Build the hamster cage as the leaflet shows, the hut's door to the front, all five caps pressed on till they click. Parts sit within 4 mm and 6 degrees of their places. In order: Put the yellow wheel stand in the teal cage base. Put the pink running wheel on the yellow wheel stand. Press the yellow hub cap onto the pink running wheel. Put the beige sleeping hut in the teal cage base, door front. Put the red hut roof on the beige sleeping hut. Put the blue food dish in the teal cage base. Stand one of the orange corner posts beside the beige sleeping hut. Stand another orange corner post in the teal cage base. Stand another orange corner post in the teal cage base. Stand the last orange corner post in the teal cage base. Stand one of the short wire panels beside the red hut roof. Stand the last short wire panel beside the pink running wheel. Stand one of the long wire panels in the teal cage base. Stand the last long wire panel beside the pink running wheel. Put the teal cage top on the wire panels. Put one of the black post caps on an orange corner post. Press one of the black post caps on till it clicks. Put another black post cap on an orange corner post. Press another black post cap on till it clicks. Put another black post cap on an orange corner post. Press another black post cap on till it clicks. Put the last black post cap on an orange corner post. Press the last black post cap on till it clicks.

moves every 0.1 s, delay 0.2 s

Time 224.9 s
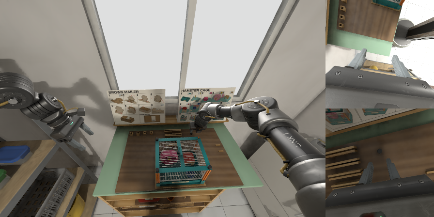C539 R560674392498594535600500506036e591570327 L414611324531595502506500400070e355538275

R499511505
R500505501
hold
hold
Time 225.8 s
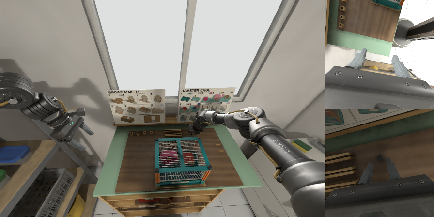C539 R560683396498592540600500506036e587581326 L414612324531595502506500400070e355538275

R499514506
R500510505
R500506502
hold
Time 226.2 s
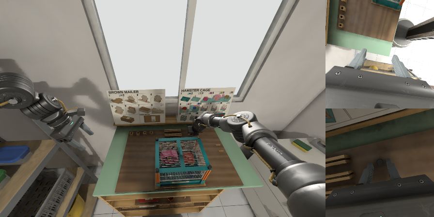C539 R560688399498591541600500506036e582587325 L414612324531595502506500400070e355538275

hold
R500500500500500500464
hold
hold
hold
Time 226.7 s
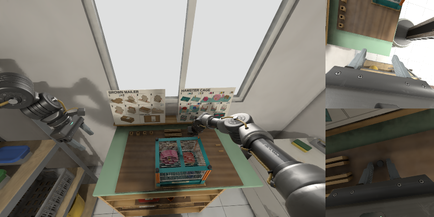C539 R560690400498591541600500506036e580589325 L414611324531595502506500400070e355538275

hold
hold
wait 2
R500491499
R500480498
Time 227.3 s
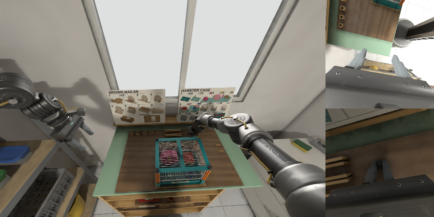C539 R560690400498591541600500506017e580589325 L414612324531595502506500400070e355538275

R500462495
R499449489
R498439483
R498437478
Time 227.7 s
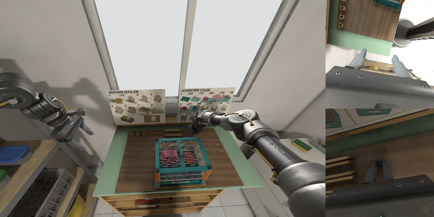C539 R560683399498591541600499506017e585583326 L414612324531595502506500400070e355538275

R497439473
R497442467e528455493
R496448460
R495454453
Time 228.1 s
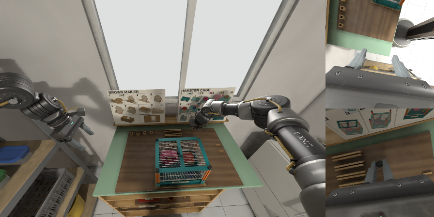C539 R559660391498591542600500506017e598565325 L414612324531595502506500400070e355538275

R494463446
R494472442
R495482444e511484493
R495490452e505486496
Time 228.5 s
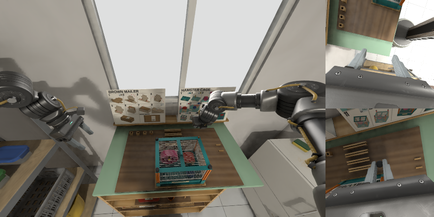C539 R557641374498591542600500506017e608550321 L414611324531595502506500400070e355538275

R496495465
R498499477
R499500489
hold
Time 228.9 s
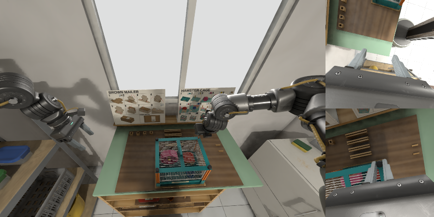C539 R555636356498591541600500506017e611546319 L414611324531595502506500400070e355538275

R500501499
hold
hold
R500502503
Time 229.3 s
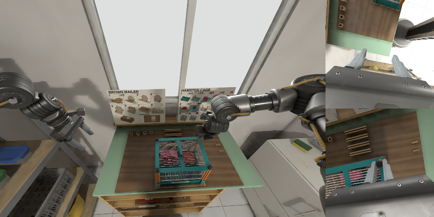C539 R555636353498591541600500506017e611545319 L414611324531595502506500400070e355538275

R500505505
R501506505
R501506504
R501504502
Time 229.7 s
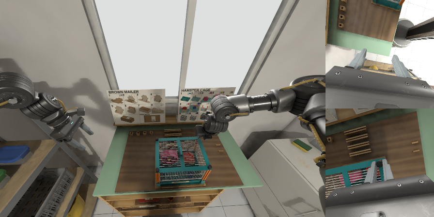C539 R555637354498591541600499506017e611546320 L414611324531595502506500400070e355538275

R500504500
R499503499
R499503499
R500503500
